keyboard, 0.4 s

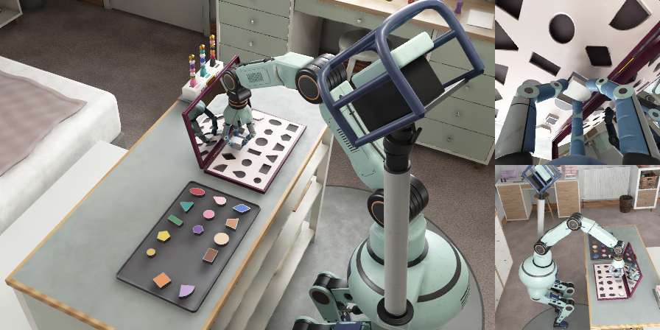R -6 1228 1413, 0 100 1, -93 -1 38, 31, tips 0 -24 146, 20 12 146, -20 11 146. Base. Camera 1272, 2 69 72, 100 -2 0

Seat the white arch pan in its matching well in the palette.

> f13 x15
